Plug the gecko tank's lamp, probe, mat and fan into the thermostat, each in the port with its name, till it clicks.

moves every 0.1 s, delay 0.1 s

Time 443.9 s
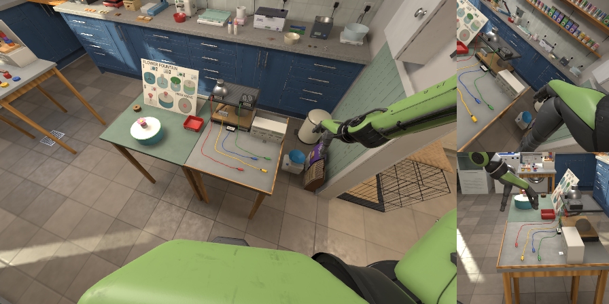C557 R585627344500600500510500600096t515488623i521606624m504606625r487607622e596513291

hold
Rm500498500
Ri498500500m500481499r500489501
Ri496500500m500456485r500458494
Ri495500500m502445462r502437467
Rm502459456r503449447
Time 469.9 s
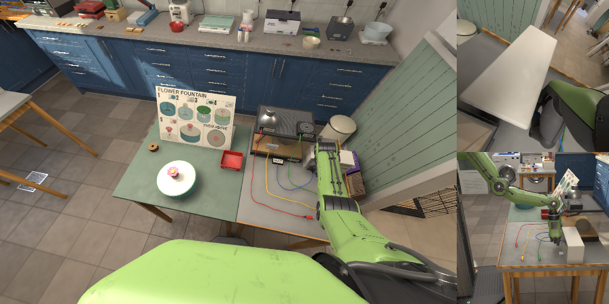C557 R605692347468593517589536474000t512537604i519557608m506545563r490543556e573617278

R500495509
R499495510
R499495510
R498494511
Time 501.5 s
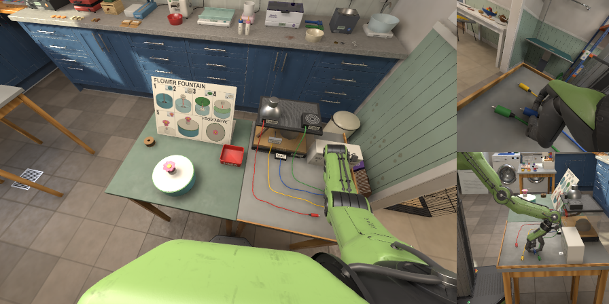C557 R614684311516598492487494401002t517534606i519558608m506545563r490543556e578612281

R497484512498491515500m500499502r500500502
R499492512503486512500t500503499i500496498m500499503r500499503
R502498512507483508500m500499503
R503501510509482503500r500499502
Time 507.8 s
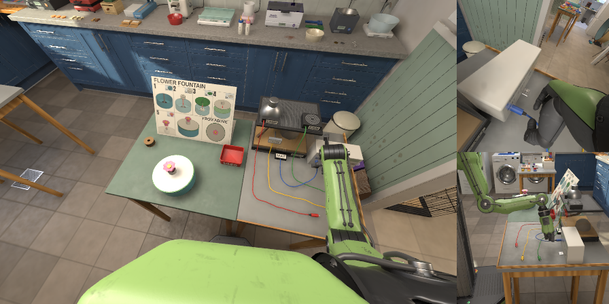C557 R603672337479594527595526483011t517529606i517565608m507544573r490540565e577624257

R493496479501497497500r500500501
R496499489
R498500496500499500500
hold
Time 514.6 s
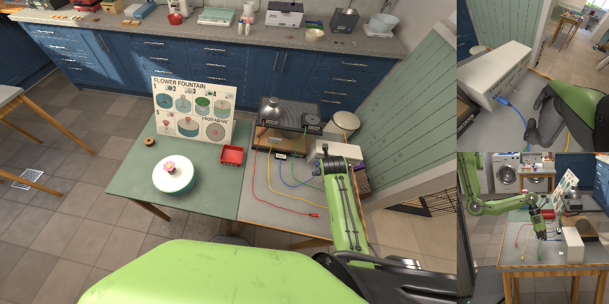C557 R601670329481594529597523489010t517529606i518565607m507544574r490541566e579626243

hold
R500500500500500500500
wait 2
R500498500
R500491500e500492500
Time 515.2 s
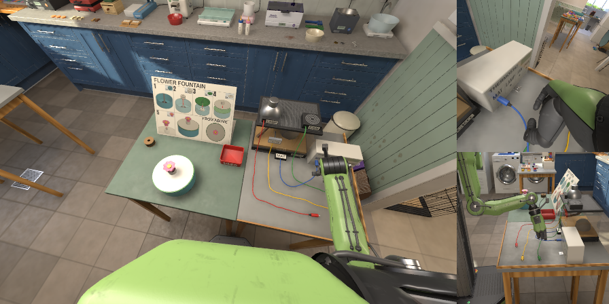C557 R601670329481594529597523490010t517529606i518565607m507544574r490541566e579626243

R500482500e500483500
R500476500e500478500
R500475499e501478500
R500476500e501478500
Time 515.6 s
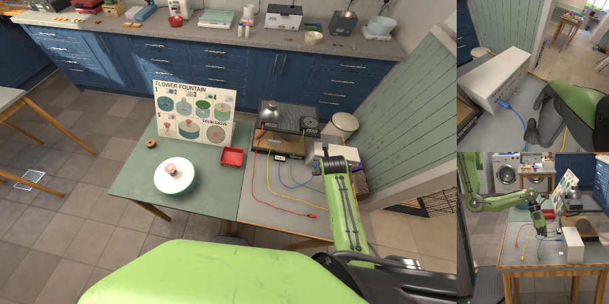C557 R601669329481594529597523490010t517529606i518565607m507544574r490541566e579626244

R500481500e499479500
R500489500e499485500
hold
hold
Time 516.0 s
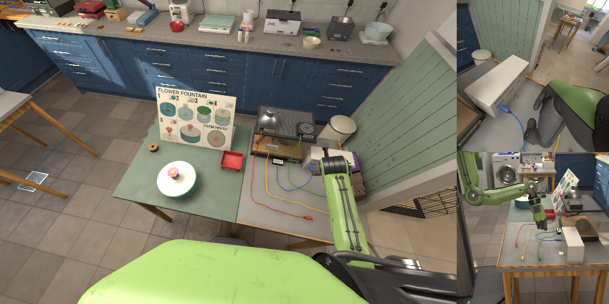C557 R601670329481594529597523490010t517529606i518565607m507544574r490541566e579626244

hold
hold
hold
R497503494500506502500t500499500i500501500
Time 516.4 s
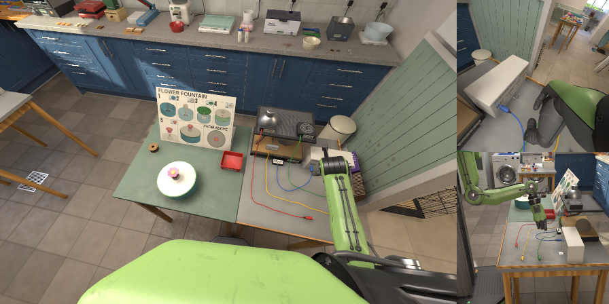C557 R601670329481594529597523490010t517529606i518565607m507544574r490541566e579626243

R495508487499513504500
R492514480498520505500
R490517475498525506500
R488520471497529506500
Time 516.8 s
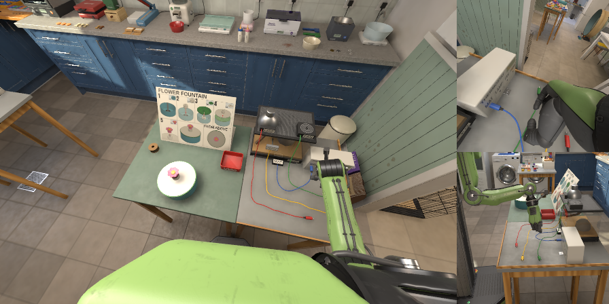C557 R598674323482593531590528468011t517528606i518566607m507544574r490541566e577627242

R488520470496532505500
R488520470495533503500
R487520470494532502500
R487520470493532500500
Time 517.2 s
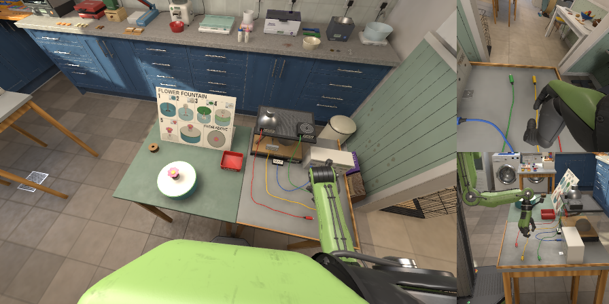C557 R593683310492594532564530429012t517528606i518566607m507544574r490541566e572629240

R487520471492532499500
R487519473492530497500
R487517475492527496500
R490512480493521496500
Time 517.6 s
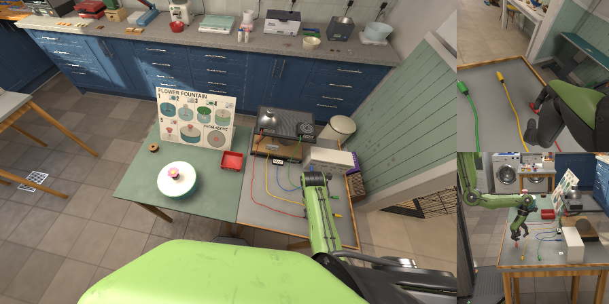C557 R588692297507597522526519405012t517528606i518566607m507544574r490541566e566631240

R493508486495515497500
R496505493497508498500
R498502497
R499500500499501500500
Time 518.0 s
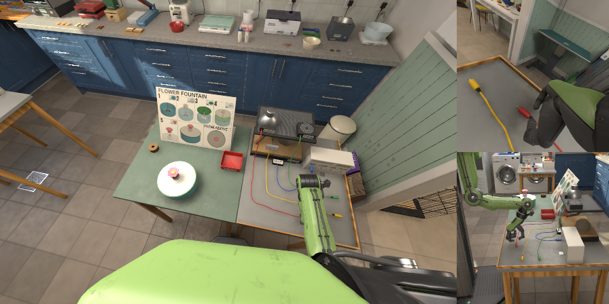C557 R586695291515598513508512401012t517528606i518566607m507544574r490541566e563632241

hold
hold
R500500500
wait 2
R503505500497501500500
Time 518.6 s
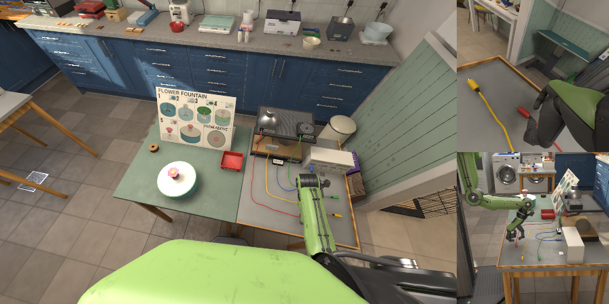C557 R586695291515598513507512401012t517528606i518566607m507544574r490541566e563632242

R506509500494502501500
R506512500493503501500
R504513500494503501500t500504500i500496500
R502511500496502501500t500505500
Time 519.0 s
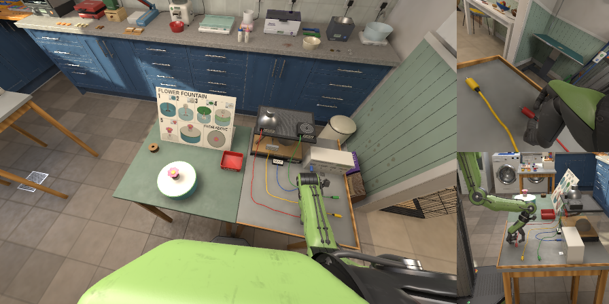C557 R588699291514599504504504400011t517528606i518566607m507544574r490541566e564631247

R500508500497501501500i500495500
Ri500495500
hold
R500502499t500501501
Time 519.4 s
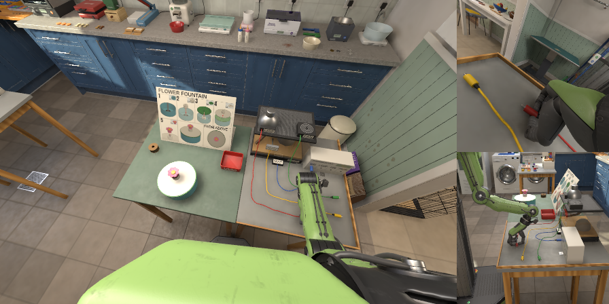C557 R588702291513599500502500400004t518533606i518560607m507544574r490541566e564630251

Rt500506497i501493497m499500499r500500499
R500501500t502515492i503485491m500500497r500500497
R501496500503499499500t503521487i505480486
R502490500506497498500t503518489i504483488m500500497r500500497
